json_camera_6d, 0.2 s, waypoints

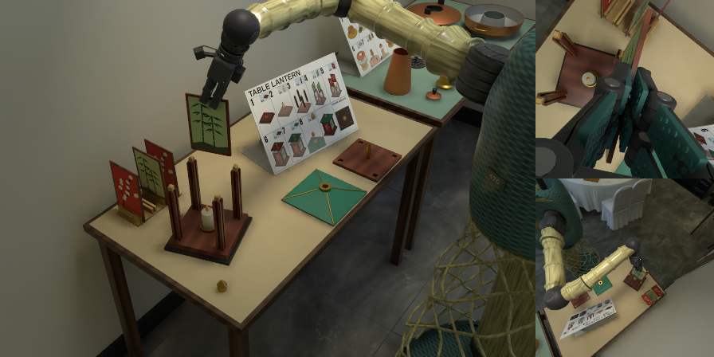R -149 -208 1507, -38 63 68, 31 -60 73, 3. Base. Camera 1222, -1 -78 -63
{"arm": {"position": [-0.149, -0.208, 1.507], "rotation": [-0.873, -0.487, -0.032, 0.311, -0.605, 0.733], "gripper": 0.003}, "base": [0.000, 0.000, 0.000]}

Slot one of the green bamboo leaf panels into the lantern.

{"arm": {"position": [-0.148, -0.200, 1.514], "rotation": [-0.874, -0.485, -0.027, 0.312, -0.604, 0.734], "gripper": 0.000}, "base": [0.000, 0.000, 0.000]}
